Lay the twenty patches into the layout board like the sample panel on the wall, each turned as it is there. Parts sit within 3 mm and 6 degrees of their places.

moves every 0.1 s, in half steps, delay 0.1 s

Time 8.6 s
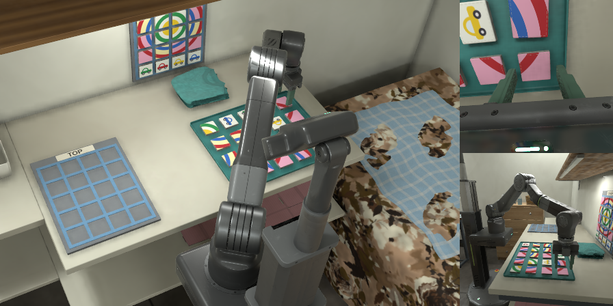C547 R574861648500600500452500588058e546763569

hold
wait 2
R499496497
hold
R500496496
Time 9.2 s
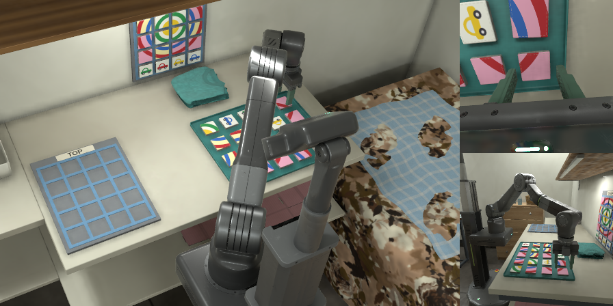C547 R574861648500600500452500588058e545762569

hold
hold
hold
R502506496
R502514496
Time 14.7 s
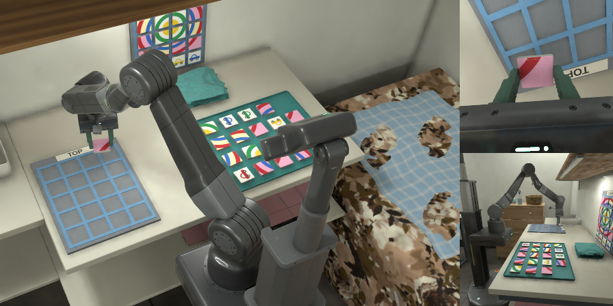C547 R426852573500600500404500472050e472734518

R400504449500480500500
R403508448499482502500
R412520452499486502500
R424530460499490502500
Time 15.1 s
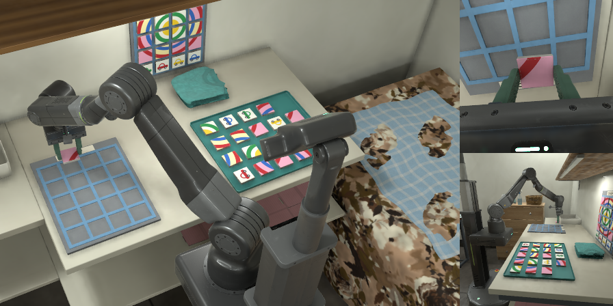C547 R407853563501600500409501458050e461741513

R450534474
R477532487
R495518496
hold
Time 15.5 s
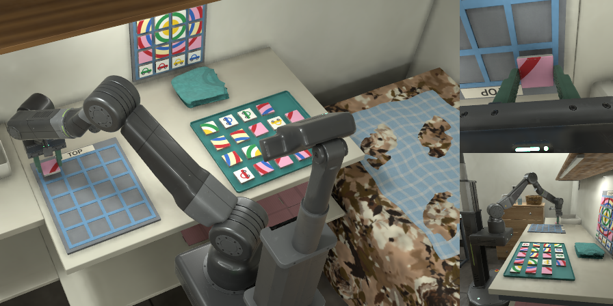C547 R393860556501600500412500453050e453748511

hold
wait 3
R504498502
R505498503
hold
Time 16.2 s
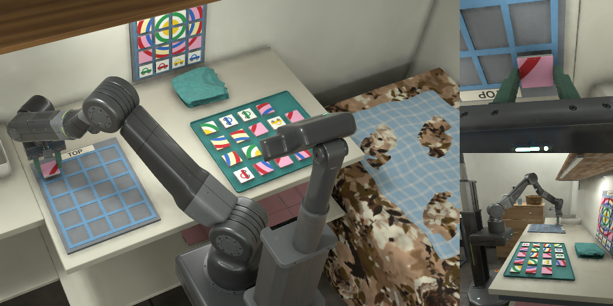C547 R392861556500600499412500453050e453749511

hold
hold
R501504498
R502510496
R502514496
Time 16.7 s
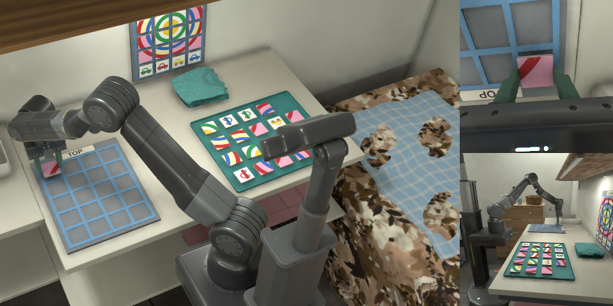C547 R393861556500600499412500453050e453749511

R503512499
R503510499
R503508499
hold
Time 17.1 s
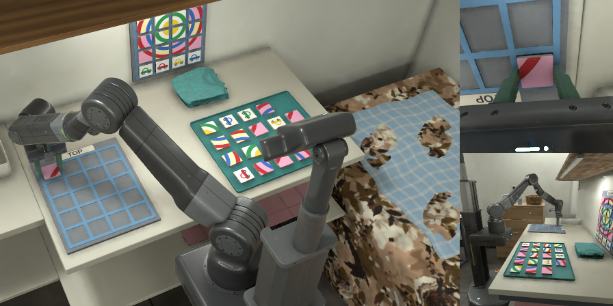C547 R393864556500600499412500453050e452750511

hold
R503498499500500500508
hold
hold
hold
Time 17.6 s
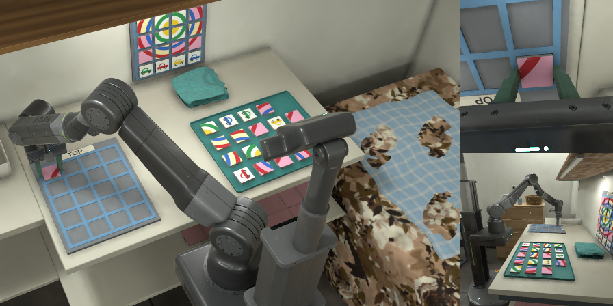C547 R393865556500600499412500453056e451750511

R502498501
hold
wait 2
R503480499
R508460502
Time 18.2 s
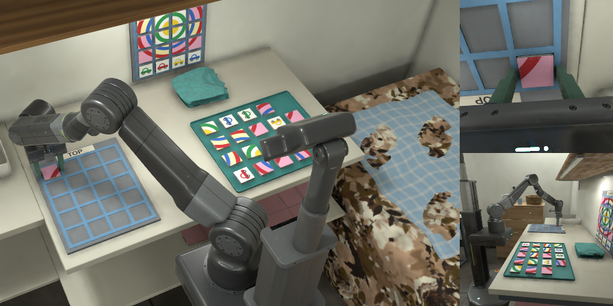C547 R393865556500600499412500453058e451750511

R532444513
R560442528
R582454541
R593472546
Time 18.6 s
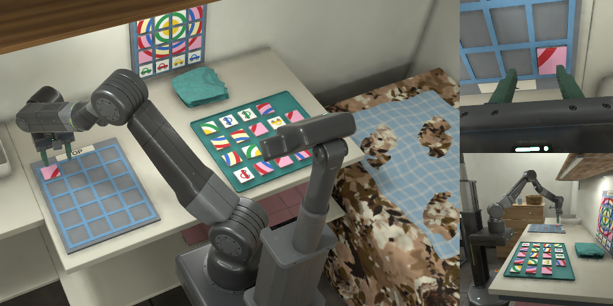C547 R401854560500600500412500453058e458743512

R599486548
R601494549
R601496549
R601498547501502498500
